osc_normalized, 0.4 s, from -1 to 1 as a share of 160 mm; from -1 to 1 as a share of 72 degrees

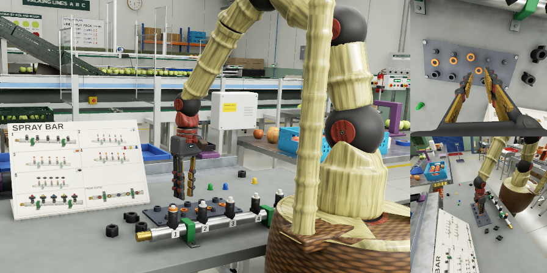R 530 166 924, -1 0 -100, -20 98 1, 31. Base. Camera -600 763 1337, 85 -50 -18, -50 -87 4

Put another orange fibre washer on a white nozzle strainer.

[-0.004, -0.002, -0.073, 0.001, -0.003, 0.001, 0.53, 0.000, 0.000, 0.000]
